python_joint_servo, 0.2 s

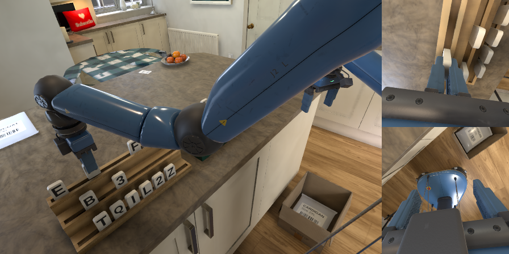R joints -15 5 111 0 -113 15, 446 -120 115, 4 1 -100, 0 -100 -1, 94. L joints 54 35 71 2 -103 62, 416 672 145, 5 3 -100, -90 -43 -6, 11. Torso joints 838. Base. Camera -85 509 549, 79 -21 -57, -31 -95 -8
right.servo_j([-0.254, 0.080, 1.942, 0.001, -1.977, 0.255])
right.gripper.move(0.094)
left.servo_j([0.947, 0.613, 1.237, 0.027, -1.796, 1.082])
left.gripper.move(0.011)
torso.move(0.838)
base.move(0.000, 0.000, 0.000)

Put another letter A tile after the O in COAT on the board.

left.servo_j([0.958, 0.583, 1.391, 0.064, -1.860, 1.085])
left.gripper.move(0.000)
